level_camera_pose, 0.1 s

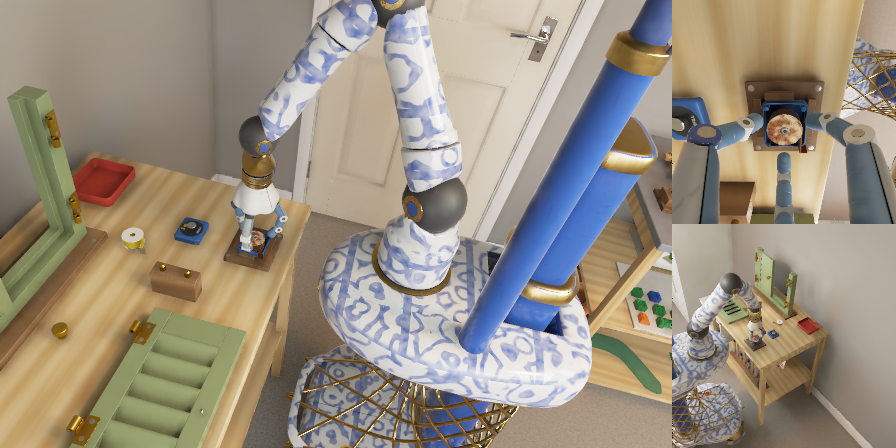R -65 773 774, -1 100 2, 74 2 -67, 56, tips 0 -35 147, 31 18 147, -32 18 147. Base. Camera 823, 10 68 73, 99 -14 0
R484693443499600502574502433056t500500500i500500500m500500500 B500500500

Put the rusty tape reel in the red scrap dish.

R484695443499600502574502433050t500502500i497498500m504497499
